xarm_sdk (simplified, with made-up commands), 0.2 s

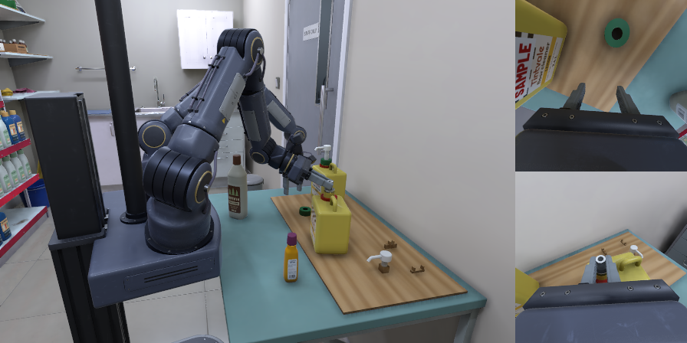R 512 -102 195, 72 -55 -42, -61 -79 0, 16. L 545 168 69, 0 0 -100, -98 -21 0, 58. Base. Camera -13 -802 522, 37 87 -32, 92 -39 0
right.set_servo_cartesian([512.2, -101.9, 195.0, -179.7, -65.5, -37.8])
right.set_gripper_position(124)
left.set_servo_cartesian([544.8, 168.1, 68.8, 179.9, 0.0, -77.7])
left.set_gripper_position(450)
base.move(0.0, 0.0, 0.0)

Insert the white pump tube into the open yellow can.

right.set_servo_cartesian([512.1, -101.8, 190.4, -179.6, -65.4, -37.8])
right.set_gripper_position(87)
left.set_servo_cartesian([544.7, 167.9, 69.0, 179.9, 0.0, -77.7])
